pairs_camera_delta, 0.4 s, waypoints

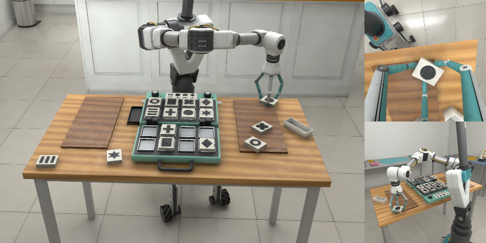R 405 -100 1950, 0 85 53, 77 34 -54, 56, tips 0 -32 198, 32 16 199, -32 16 198. Base. Camera 976, 0 -85 -53

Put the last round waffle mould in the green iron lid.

position x=-1 y=-7 z=-5 rotation rx=+0.0 ry=-0.4 rz=-0.3 grip=-16 thumb thumb_x=+0 thumb_y=+10 thumb_z=-3 index index_x=-21 index_y=-9 index_z=-5 middle middle_x=+20 middle_y=-9 middle_z=-4 | base forward=+0 left=+0 turn_left=+0.0
